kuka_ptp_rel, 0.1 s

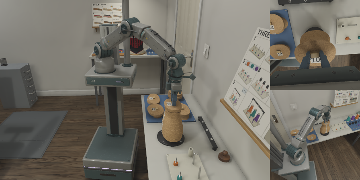R joints -45 55 7 64 -7 61 -46, 498 491 230, 0 0 -100, 99 13 0, 27. Torso joints 600. Base. Camera 1455 407 740, -90 -12 -42, -12 99 -2

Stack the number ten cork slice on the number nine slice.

PTP_REL {A1 0.01, A2 0.02, A3 -0.01, A4 0.35, A5 -0.02, A6 -0.36, A7 0.03}
GRIP(18.8)
